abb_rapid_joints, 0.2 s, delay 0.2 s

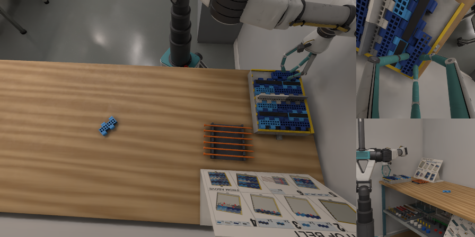R joints 95 29 -100 62 -89 84 93, 682 -170 63, 4 -7 -100, -49 87 -8, 25, tips 0 -25 199, 14 8 199, -14 8 199. Torso joints 344. Base. Camera 511 -807 682, -19 28 -94, 84 54 0
MoveAbsJ [95.4,29.0,-99.9,61.6,-88.6,83.9,92.8], vmax, fine, tool0;
g_MoveTo 25.0;
Set_thumb [0.0,-24.7,199.2];
Set_index [13.7,8.1,199.2];
Set_middle [-13.8,8.1,199.1];
Set_torso [344.5];
Set_base [0.0,0.0,0.0];

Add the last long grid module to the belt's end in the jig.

MoveAbsJ [98.2,26.1,-104.6,68.1,-97.5,84.1,103.1], vmax, fine, tool0;
g_MoveTo 10.3;
Set_thumb [0.0,-21.2,198.2];
Set_index [7.2,5.1,197.2];
Set_middle [-7.2,4.9,197.0];
Set_base [0.0,-0.1,0.0];
